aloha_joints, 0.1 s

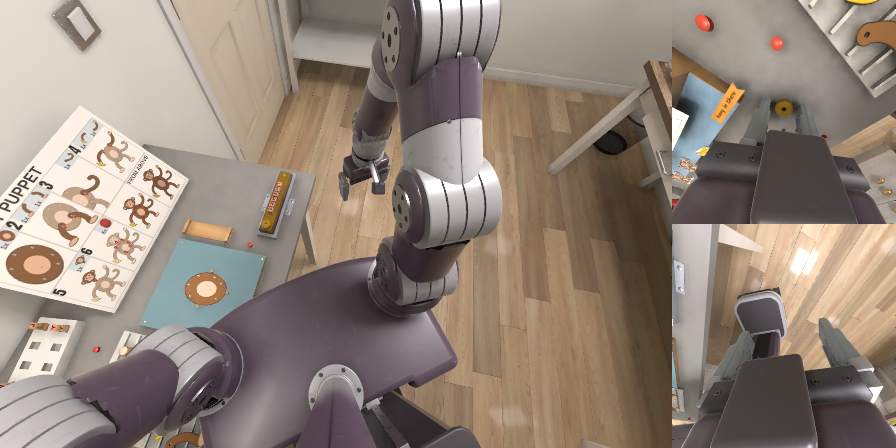R joints 12 11 26 123 0 20 -12, 331 -246 125, 0 0 -100, 0 -100 0, 94. L joints 126 21 46 101 1 12 -132, -116 437 24, 1 0 -100, -9 -100 0, 39. Torso joints 765. Base. Camera -5 -23 759, 38 -17 -91, -40 -92 0
[2.192, 0.367, 0.808, 1.765, 0.026, 0.206, -2.310, 0.41, 0.210, 0.189, 0.452, 2.153, -0.001, 0.349, -0.209, 1.00, 0.765, 0.000, 0.000, 0.000]

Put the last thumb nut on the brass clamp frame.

[2.193, 0.385, 0.817, 1.754, 0.027, 0.187, -2.311, 0.41, 0.210, 0.189, 0.452, 2.153, -0.002, 0.348, -0.208, 1.00, 0.765, 0.000, 0.000, 0.000]
